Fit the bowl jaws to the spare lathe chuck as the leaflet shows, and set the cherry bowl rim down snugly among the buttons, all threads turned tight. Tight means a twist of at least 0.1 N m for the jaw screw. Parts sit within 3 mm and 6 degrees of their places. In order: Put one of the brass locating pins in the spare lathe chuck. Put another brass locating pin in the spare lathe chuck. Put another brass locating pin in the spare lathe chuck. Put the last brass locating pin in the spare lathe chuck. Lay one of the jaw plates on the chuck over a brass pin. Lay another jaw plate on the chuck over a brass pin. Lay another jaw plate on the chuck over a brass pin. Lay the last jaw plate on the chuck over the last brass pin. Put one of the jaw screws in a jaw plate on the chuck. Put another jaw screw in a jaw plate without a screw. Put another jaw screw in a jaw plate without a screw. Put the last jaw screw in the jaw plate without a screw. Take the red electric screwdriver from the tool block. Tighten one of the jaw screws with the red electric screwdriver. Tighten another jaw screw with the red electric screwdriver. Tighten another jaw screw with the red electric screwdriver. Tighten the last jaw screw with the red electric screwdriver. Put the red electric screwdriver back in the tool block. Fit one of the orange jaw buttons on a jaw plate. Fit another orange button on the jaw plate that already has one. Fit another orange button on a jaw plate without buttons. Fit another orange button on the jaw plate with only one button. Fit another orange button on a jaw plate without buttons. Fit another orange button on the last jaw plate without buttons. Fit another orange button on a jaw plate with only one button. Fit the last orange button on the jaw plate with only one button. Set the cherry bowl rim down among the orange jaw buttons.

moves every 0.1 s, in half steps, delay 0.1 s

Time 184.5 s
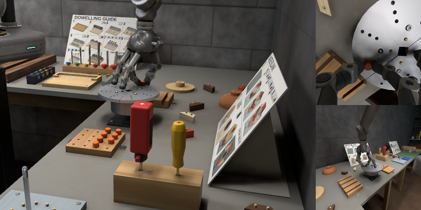C519 R489584567497600498416496445013t500480675i530595677m500516678r470595676e418453592

Rt500504499m500493498
Rt500501500m500499500
Rt500498500m500501500
Rt500497500m500502500
Rt500496500m500503499
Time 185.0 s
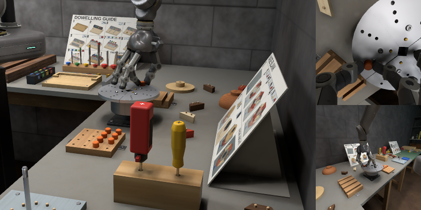C519 R489584567497600498416496445016t500479676i530595677m500518679r470595676e418453592

Rt500496500
Rt500496500
hold
R500490500t500497500
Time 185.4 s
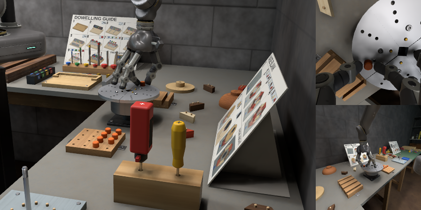C519 R489584567497600498416496445022t500476675i530595677m500521678r470595676e418453592

R500476500
R497464493t500500501i500512493m500502500r500512494
R493460485499502502500t500501500i500517491r500517491
R487466463500506500500i500523485r500517490
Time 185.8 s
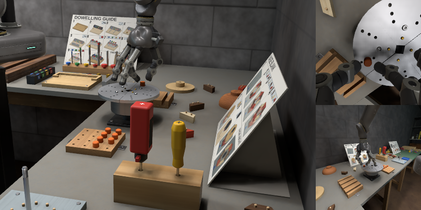C519 R489579566497600498416497445025t500474675i530597676m500521678r470597675e416450591

R477480437500512500500t500501500i500517488r500516489
R467490412500516500500i500512490r500513491
R465496401501518498500i500507494r500510493
R463500397501518498500i500504497r500505495
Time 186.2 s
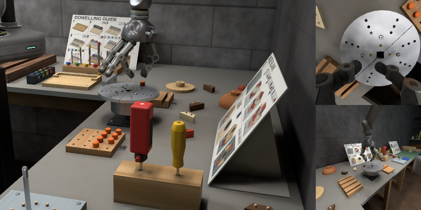C519 R483574550497600498411497454025t500475676i530621660m500523678r470621660e413445583

R461506396500518500500i500503498r500502498
R463516400500518500500r500502498
R465530404500518500500
R466542407500518500500
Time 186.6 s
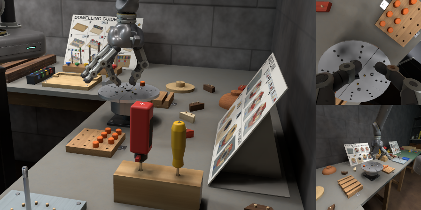C519 R475577527498600500406498467025t500475676i530625657m500523678r470624657e418444573

R466548410498518499500
R466552410500518497500
R466550410500518497500
R466550410500518497500
